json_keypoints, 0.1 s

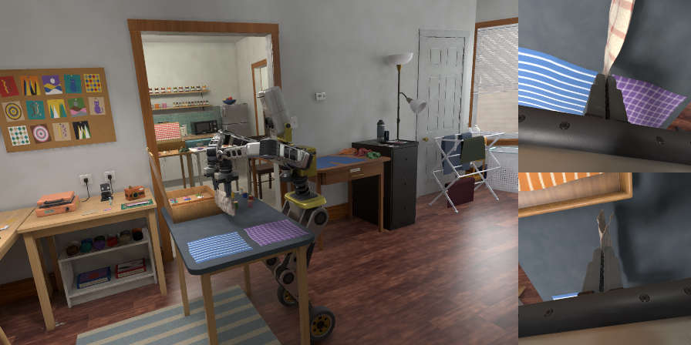R 448 -60 978, 0 0 -100, -99 -11 0, 2. L 427 116 977, -1 1 -100, -99 -12 1, 2. Base. Camera 817 1611 1416, -35 -91 -21, -93 37 -7
{"right": {"points": [447.7, -59.7, 1097.9, 458.5, -58.3, 977.9, 436.8, -60.8, 977.9]}, "left": {"points": [427.8, 114.7, 1097.0, 416.2, 114.2, 977.1, 438.0, 116.8, 976.9]}, "base": [0.0, 0.0, 0.000]}

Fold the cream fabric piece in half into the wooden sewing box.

{"right": {"points": [458.9, -67.2, 1132.9, 467.8, -64.9, 1012.8, 448.1, -68.4, 1012.9]}, "left": {"points": [431.0, 105.2, 1132.0, 417.7, 103.9, 1012.3, 438.0, 107.6, 1011.8]}, "base": [0.1, 0.0, 0.000]}
